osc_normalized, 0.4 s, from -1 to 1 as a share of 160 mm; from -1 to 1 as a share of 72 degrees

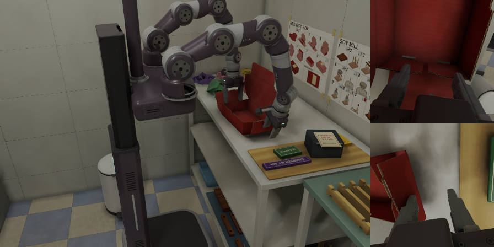R 467 -150 70, 0 42 -91, 2 -91 -42, 50. L 449 194 77, -1 -11 -99, -100 -1 1, 71. Base. Camera -213 -1230 768, 24 85 -47, 96 -29 -3

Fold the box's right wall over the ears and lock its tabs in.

[-0.008, 0.387, 0.030, 0.039, 0.001, 0.002, -0.07, 0.000, 0.000, 0.000, 0.000, 0.000, 0.000, -0.51, 0.000, 0.000, 0.000]
